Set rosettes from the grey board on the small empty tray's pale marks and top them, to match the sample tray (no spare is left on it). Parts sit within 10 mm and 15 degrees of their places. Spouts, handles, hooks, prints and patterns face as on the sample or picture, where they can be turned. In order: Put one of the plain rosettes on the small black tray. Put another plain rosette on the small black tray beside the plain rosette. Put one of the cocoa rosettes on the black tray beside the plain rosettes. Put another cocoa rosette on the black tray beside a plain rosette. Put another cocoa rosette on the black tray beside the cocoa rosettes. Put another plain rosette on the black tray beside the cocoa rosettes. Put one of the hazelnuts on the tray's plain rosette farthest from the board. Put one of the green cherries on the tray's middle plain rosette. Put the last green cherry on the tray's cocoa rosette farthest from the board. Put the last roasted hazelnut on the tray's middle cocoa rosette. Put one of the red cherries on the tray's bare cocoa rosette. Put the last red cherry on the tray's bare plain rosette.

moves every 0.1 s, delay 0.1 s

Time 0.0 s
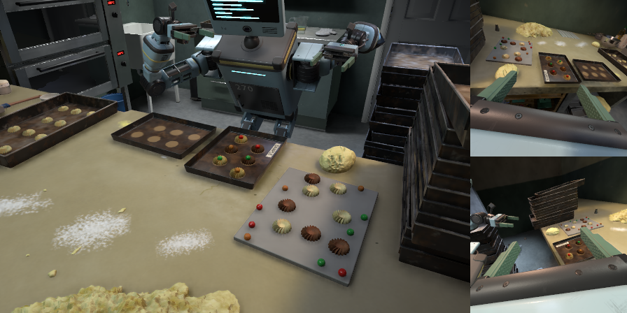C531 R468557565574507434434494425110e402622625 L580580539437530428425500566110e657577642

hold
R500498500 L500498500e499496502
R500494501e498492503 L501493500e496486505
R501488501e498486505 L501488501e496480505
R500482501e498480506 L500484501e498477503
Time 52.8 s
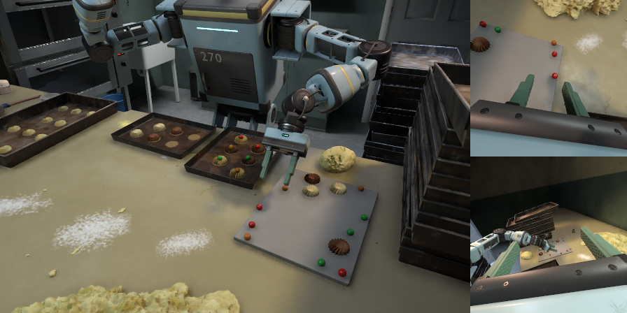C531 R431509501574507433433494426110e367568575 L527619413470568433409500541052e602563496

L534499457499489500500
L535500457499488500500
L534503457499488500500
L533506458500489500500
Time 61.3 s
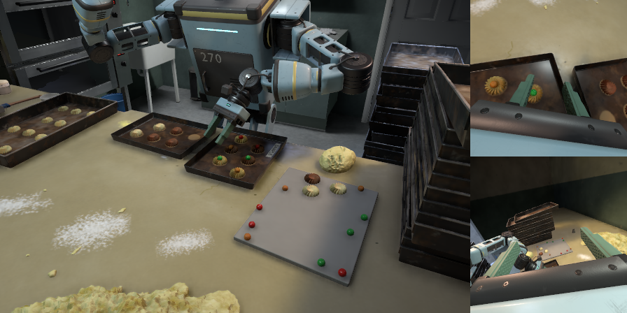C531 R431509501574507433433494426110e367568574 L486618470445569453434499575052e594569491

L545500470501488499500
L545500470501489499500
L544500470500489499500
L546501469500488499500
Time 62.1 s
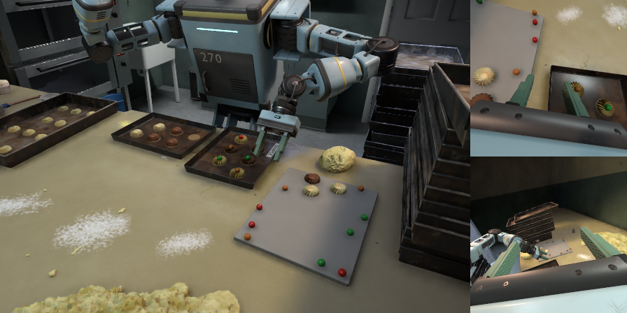C531 R431509501574507433433494426110e367568574 L525619443466571438412500548052e614562507

L545504470500489499500
L540507473500490499500
L533510478501491499500
L524510484501494500500
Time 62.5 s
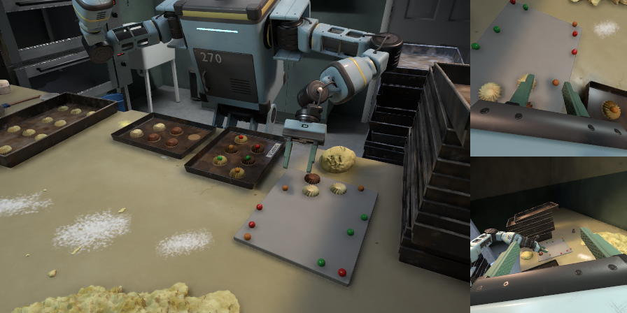C531 R431509501574507433433494426110e367568574 L543621430477572434406500533052e616561510

L516507489500496500500
L509504494
L503502498
hold
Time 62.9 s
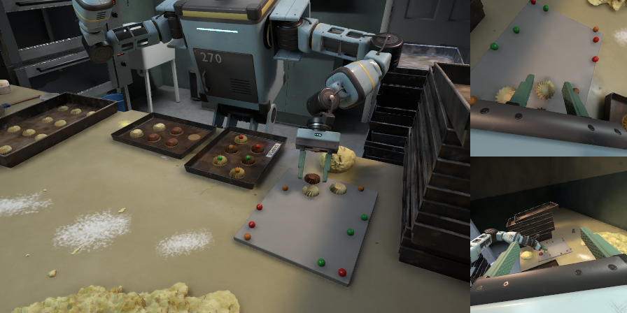C531 R431509501574507433433494426110e367568574 L550624426480572433404500528052e616561510

hold
L499507500500499500500
L498514499e495501494
L498517499
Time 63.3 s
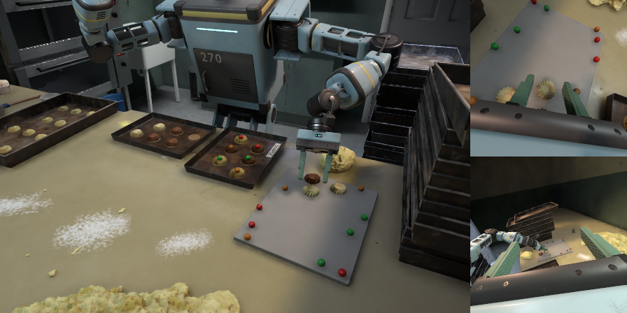C531 R431509501574507433433494426110e367568575 L549626426481572433404500527052e615561509

L499514498500500500497
L501513500
L500507500500500500497
L500503500
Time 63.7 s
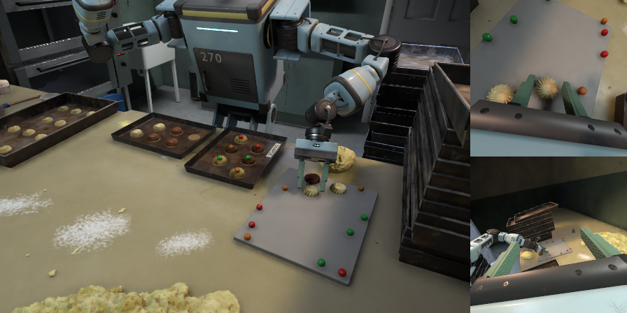C531 R431509501574507433433494426110e367568575 L549632425481572433404500527046e614563508

L500501500500500500497
hold
L500500500500500500497
hold
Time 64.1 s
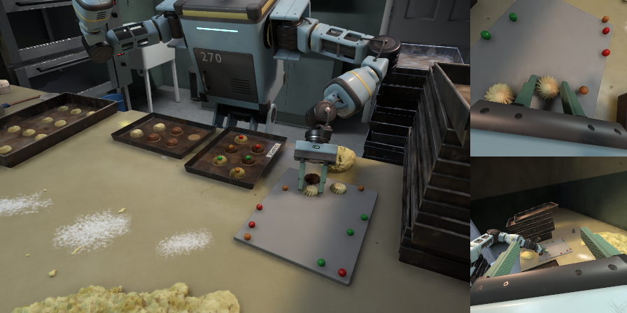C531 R431509501574507433433494426110e367568575 L549632425481572433404500527041e614563508

L500499500500500500497
hold
hold
hold
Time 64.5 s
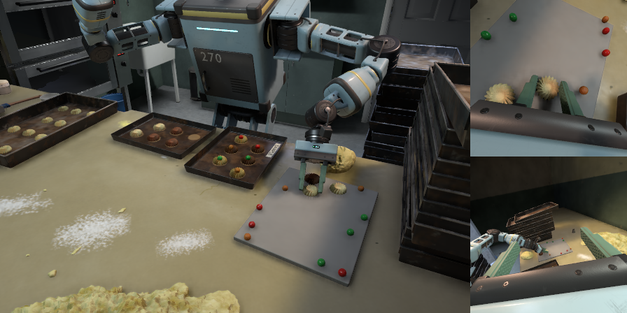C531 R431509501574507433433494426110e367568575 L549632425481572433404500527039e614563508

L500495500500500500497
L499489501500500500496
L494482504500502500508
L487478510500505500500
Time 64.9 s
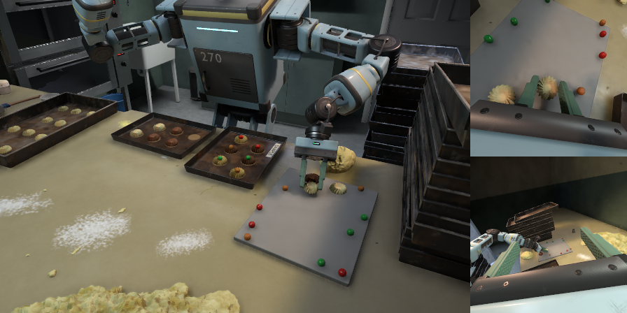C531 R431509501574507433433494426110e367568575 L548628426480572434404500528036e615561508

L476478519500509500508
L465481527500512500500
L460488532500514500500
L458494534500516500500
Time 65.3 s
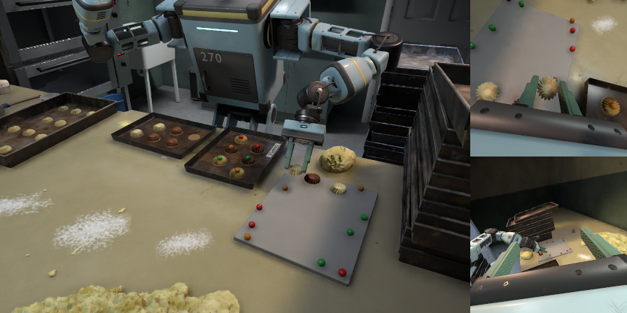C531 R431509501574507433433494426110e367568575 L534620437470572438410500544035e616560509

L458498535500516500500
L458499536500515500500
L458500536500516500500
L459501537500516500500e488503487
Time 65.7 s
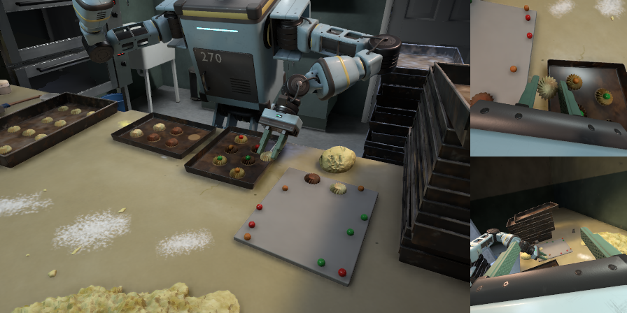C531 R431509501574507433433494426110e367568575 L516619453456572446423501564035e612562506

L460501537500515500500
L460499537500515500500
L461501538501516500500
L462500538500515500500
